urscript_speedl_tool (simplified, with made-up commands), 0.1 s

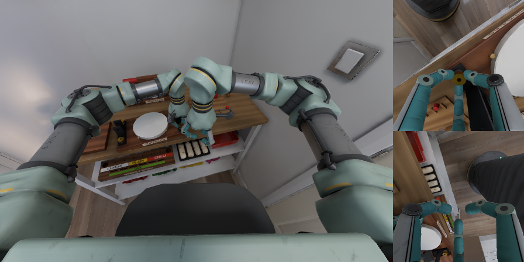R 16 400 299, 0 100 0, -47 0 -88, 28, tips 0 -22 132, 19 11 132, -19 11 132. L -78 493 450, 0 100 0, -98 0 -22, 21, tips 0 20 146, 15 -8 146, -16 -8 146. Base. Camera 555, 0 77 64, 100 0 0

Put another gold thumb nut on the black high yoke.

right: speedl(in_tool([0.000, 0.000, 0.000, 0.00, 0.00, 0.00]), a=5)
right: rq_move(204)
right: set_thumb([0.000, 0.000, 0.000])
right: set_index([0.000, 0.000, 0.000])
right: set_middle([0.000, 0.000, 0.000])
left: speedl(in_tool([0.000, 0.000, 0.000, 0.00, 0.00, 1.24]), a=5)
left: rq_move(246)
left: set_thumb([0.000, -0.011, -0.011])
left: set_index([-0.011, 0.009, -0.015])
left: set_middle([0.011, 0.005, -0.015])
set_base([0.000, 0.000, 0.00])
